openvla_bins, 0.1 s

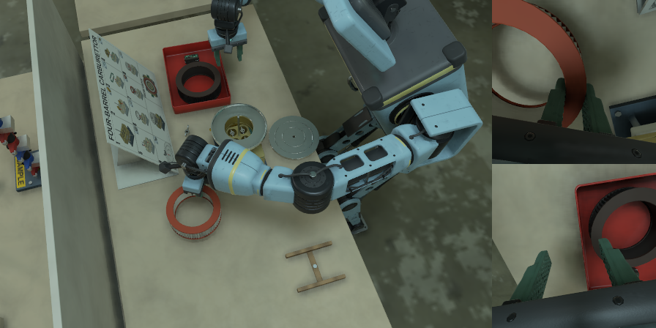R -55 -337 1414, 1 48 88, -96 26 -13, 60. L -133 74 1287, 0 49 87, 24 -85 47, 20. Base. Camera 1236, -1 -48 -88

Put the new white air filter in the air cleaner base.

127 126 129 128 128 128 139 133 114 120 128 128 128 0 128 128 128
